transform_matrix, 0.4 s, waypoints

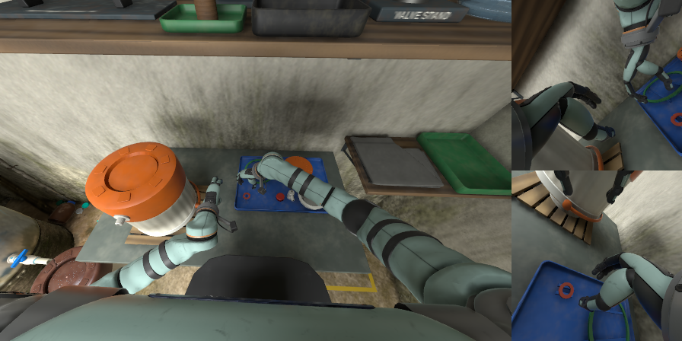R 462 57 873, 1 0 -100, 41 91 0, 45, tips 13 11 104, 20 68 105, 5 68 105. L 383 151 950, 56 5 -83, -83 -7 -56, 48, tips 13 -9 105, 20 -70 106, 5 -70 105. Base. Camera 78 5 1494, 60 3 -80, 4 -100 0
right matrix: -0.911 0.413 0.013 0.462 0.413 0.911 -0.003 0.057 -0.013 0.002 -1.000 0.873; gripper: 0.045; thumb: 0.013 0.011 0.104; index: 0.020 0.068 0.105; middle: 0.005 0.068 0.105
left matrix: 0.085 -0.827 0.556 0.383 -0.996 -0.071 0.047 0.151 0.001 -0.558 -0.830 0.950; gripper: 0.048; thumb: 0.013 -0.009 0.105; index: 0.020 -0.070 0.106; middle: 0.005 -0.070 0.105
base: 0.000 0.000 0.000

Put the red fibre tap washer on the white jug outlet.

right matrix: -0.911 0.413 0.001 0.450 0.413 0.911 0.004 0.062 0.001 0.004 -1.000 0.796; thumb: 0.013 0.010 0.104
left matrix: 0.085 -0.827 0.556 0.382 -0.996 -0.070 0.048 0.151 -0.001 -0.558 -0.830 0.952; gripper: 0.049
